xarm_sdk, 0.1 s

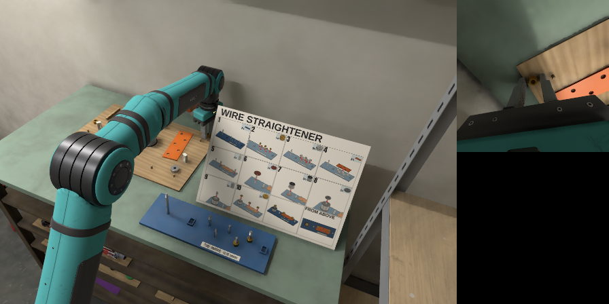R 885 -312 23, 0 0 -100, -80 60 0, 29. Camera -41 -347 763, 74 -4 -67, 1 -100 7
arm.set_servo_cartesian([885.3, -312.4, 23.3, -179.9, -0.1, -126.7])
arm.set_gripper_position(223)

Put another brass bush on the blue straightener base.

arm.set_servo_cartesian([885.3, -312.5, 23.5, -179.9, -0.1, -126.7])
arm.set_gripper_position(60)
